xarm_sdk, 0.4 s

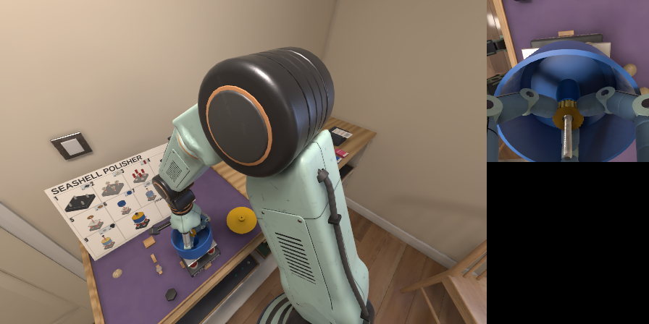R 382 79 995, -1 0 -100, 83 -56 -1, 21, tips 0 -19 131, 17 8 131, -15 11 131. Base. Camera 34 154 1571, 58 -50 -64, -65 -76 0
arm.set_servo_cartesian([381.7, 79.0, 994.9, -179.5, 0.3, 55.9])
arm.set_gripper_position(128)
arm.move_thumb(0.0, -18.9, 131.1)
arm.move_index(17.2, 7.9, 131.1)
arm.move_middle(-14.5, 11.2, 131.1)
base.move(0.0, 0.0, 0.0)

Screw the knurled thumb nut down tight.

arm.set_servo_cartesian([381.3, 79.8, 996.0, -179.6, 0.7, 25.8])
arm.set_gripper_position(39)
arm.move_thumb(0.0, -6.9, 123.6)
arm.move_index(-2.2, 3.8, 118.9)
arm.move_middle(-0.5, -1.8, 119.1)
